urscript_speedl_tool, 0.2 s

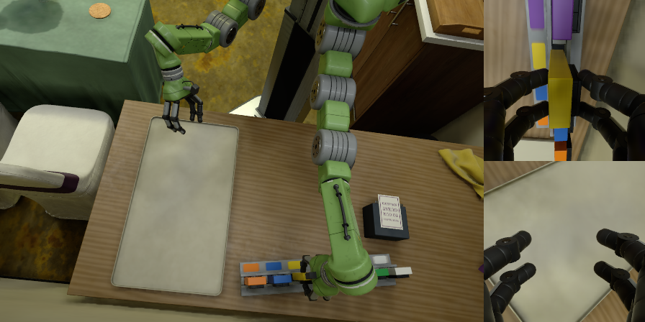R -95 806 449, 23 80 -55, -61 -32 -72, 62, tips 18 -39 146, 18 39 147, -18 39 147, -18 -39 146. L 274 825 -8, -1 100 -7, 6 -7 -100, 23, tips 18 19 146, 18 -20 146, -18 -20 146, -18 19 146. Base. Camera 981, 9 92 37, 100 -10 0

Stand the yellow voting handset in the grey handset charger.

speedl(in_tool([0.000, 0.000, 0.000, 0.00, 0.00, 0.00]), a=5) # right
rq_move(129) # right
set_thumb([0.000, 0.000, 0.000]) # right
set_index([0.000, 0.000, 0.000]) # right
set_middle([0.000, 0.000, 0.000]) # right
set_ring([0.000, 0.000, 0.000]) # right
speedl(in_tool([0.008, 0.010, 0.028, -0.02, 0.00, 0.01]), a=5) # left
rq_move(237) # left
set_thumb([0.000, 0.000, 0.000]) # left
set_index([0.000, 0.000, 0.000]) # left
set_middle([0.000, 0.000, 0.000]) # left
set_ring([0.000, 0.000, 0.000]) # left
set_base([0.000, 0.000, 0.00])
